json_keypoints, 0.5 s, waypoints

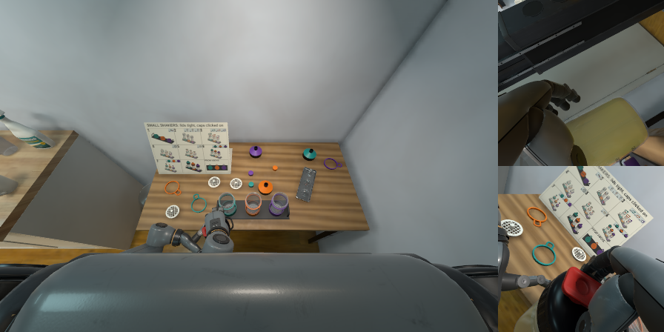R 253 124 996, 0 -1 -100, 96 29 0, 95, tips 16 -18 120, 28 93 126, 6 94 126, -17 93 121. L 235 144 890, 47 -84 -26, 88 47 6, 96, tips 17 20 117, 30 -114 119, 6 -116 120, -19 -116 116. Base. Head 0 58. Camera 120 0 1656, 53 0 -85, 0 -100 0
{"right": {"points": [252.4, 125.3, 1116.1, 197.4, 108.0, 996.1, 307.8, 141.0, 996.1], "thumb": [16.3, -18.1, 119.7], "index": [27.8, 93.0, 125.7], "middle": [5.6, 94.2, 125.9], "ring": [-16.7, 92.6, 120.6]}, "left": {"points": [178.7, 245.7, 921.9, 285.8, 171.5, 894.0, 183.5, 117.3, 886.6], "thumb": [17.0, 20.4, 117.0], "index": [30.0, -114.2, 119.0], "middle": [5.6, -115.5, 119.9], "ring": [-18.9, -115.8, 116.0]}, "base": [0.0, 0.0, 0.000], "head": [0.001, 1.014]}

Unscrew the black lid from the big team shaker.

{"right": {"points": [251.9, 125.4, 1118.2, 203.9, 110.2, 998.3, 300.2, 139.0, 998.1], "thumb": [17.1, 6.9, 125.7], "index": [27.8, 70.0, 125.7], "middle": [3.6, 81.7, 124.9], "ring": [-17.2, 92.8, 120.6]}, "left": {"points": [198.1, 207.3, 909.7, 305.2, 133.3, 881.3, 202.9, 79.0, 873.7], "thumb": [17.0, 21.3, 116.4], "index": [29.7, -114.5, 118.4], "middle": [5.6, -115.2, 120.1], "ring": [-19.3, -115.7, 115.8]}, "base": [0.1, 0.0, 0.000]}
